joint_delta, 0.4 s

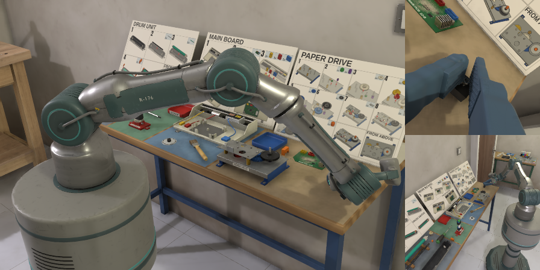R joints 83 69 68 72 70 32, 333 -650 38, 89 9 -44, 20 -96 21, 8. Torso joints 219. Base. Camera -819 -651 741, 83 31 -46, 32 -94 -6

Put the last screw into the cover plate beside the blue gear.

R500488506498502507497 B500500500
